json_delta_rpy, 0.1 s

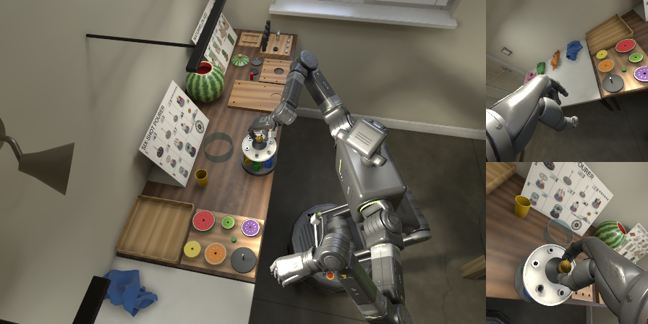R 417 -268 186, -1 0 -100, 85 -53 -1, 32, tips 16 24 124, 24 70 125, 7 71 125, -10 42 56, -22 41 51. L 434 350 319, 0 0 -100, -100 0 0, 33, tips 15 -13 125, 15 -80 126, 6 -43 74, -10 -41 66, -22 -39 59. Base. Camera 567 596 1314, -5 -55 -83, -99 13 -3

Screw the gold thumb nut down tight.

{"right": {"position": {"x": -0.3, "y": -0.1, "z": -0.2}, "rotation": {"roll": 0.1, "pitch": -0.3, "yaw": 11.0}, "grip": 0.38, "thumb": {"thumb_x": -1.1, "thumb_y": -0.5, "thumb_z": 0.0}, "index": {"index_x": 0.0, "index_y": 1.1, "index_z": 0.0}, "ring": {"ring_x": 0.0, "ring_y": 0.7, "ring_z": 3.4}, "little": {"little_x": -1.1, "little_y": -0.2, "little_z": 2.2}}}
